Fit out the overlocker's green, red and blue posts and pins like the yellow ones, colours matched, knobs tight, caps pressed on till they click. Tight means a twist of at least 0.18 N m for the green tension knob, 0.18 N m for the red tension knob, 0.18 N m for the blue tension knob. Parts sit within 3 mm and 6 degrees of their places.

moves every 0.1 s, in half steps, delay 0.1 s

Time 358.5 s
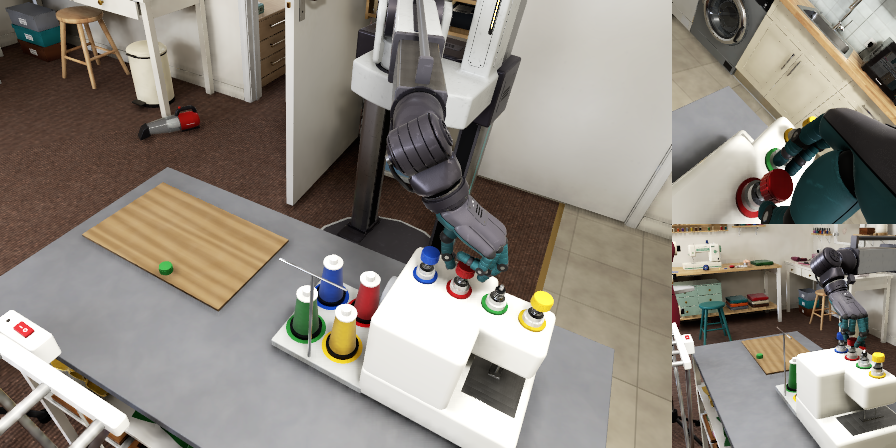C541 R559632379500600499595499469035t515522622i523572623m506572623r492531578l482532571e534583409

hold
R498500500500500500500
hold
Rt500504500i500497500m500496500
Rt500506500i500496500m500494500
Ri500495500
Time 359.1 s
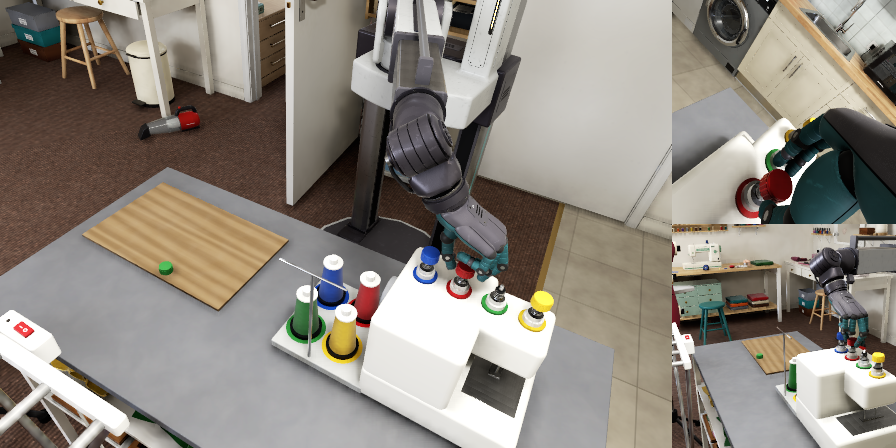C541 R559632379500600500595499469032t515524622i523571623m506570623r492531578l482532571e534583409

Rt500500499i500495500m500494500
Rt500499499i500495500m500494499
Ri500495500m500494500
Ri500495499m500500499
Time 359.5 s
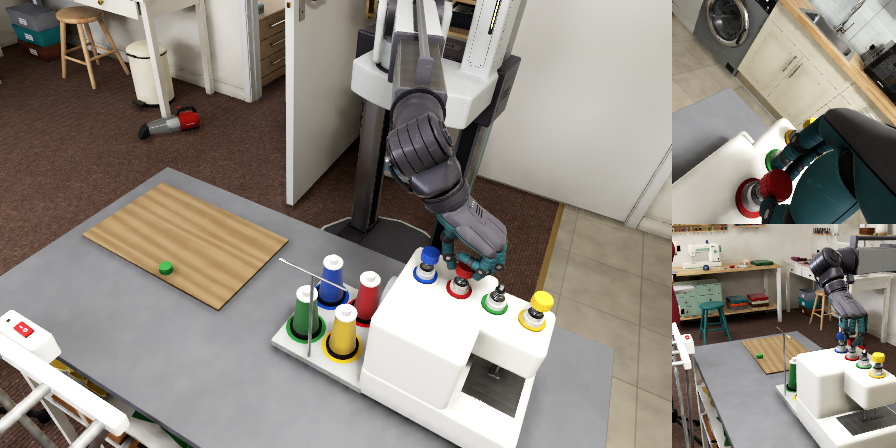C541 R559632379500600500595499469025t515524622i523564623m506563623r492531578l482532571e534583409

Ri500495499
Rt500504500i500499500m500497499
Rt501509499i499497500m500494499r500499496l501500498
R496498501500514500500t500506499i499498500m500495499l502499496
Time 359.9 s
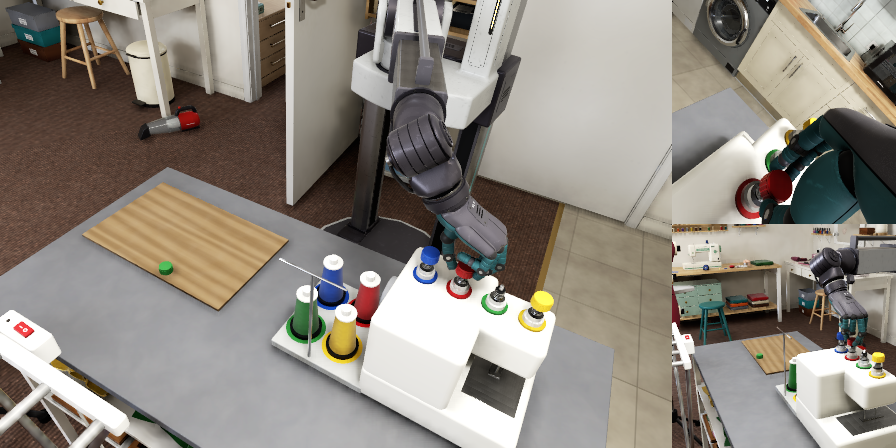C541 R559632379500600500595499469024t515525622i524563623m506563623r492531578l482532570e534583409

R496500501500540500500t500506498i499496499m500495498r500499496
R496500499500568500500t500507498m500494498r500499496l502499496
R496498499500590500500t501508498i500495499m500493498r500499496l502499496
R496498499500604500500t501510498r500499496l501500496
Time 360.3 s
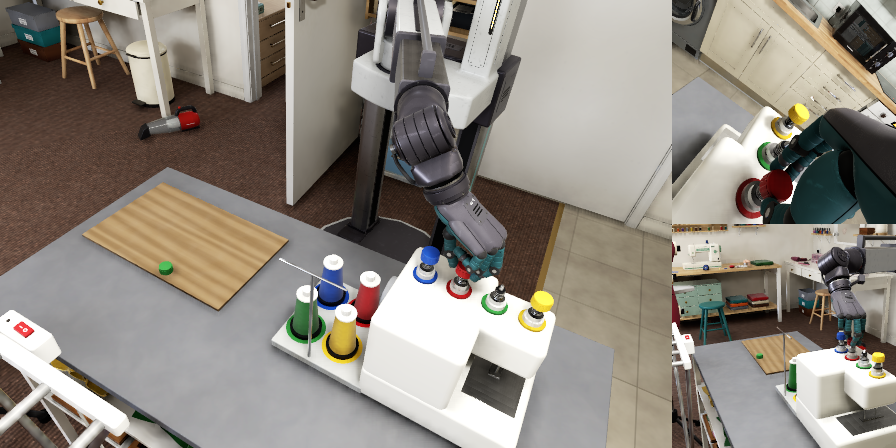C541 R559632379500600501573500432023t515525622i524563623m506563623r492530573l483530565e539583420

R496498499500610500500t501511497i499494499m500492497r500499496l501500496
R496498501498610498500r500499496l501500497
R496498501498608500500r500499496l501500497
R496500501500608500500m499491497r500499496
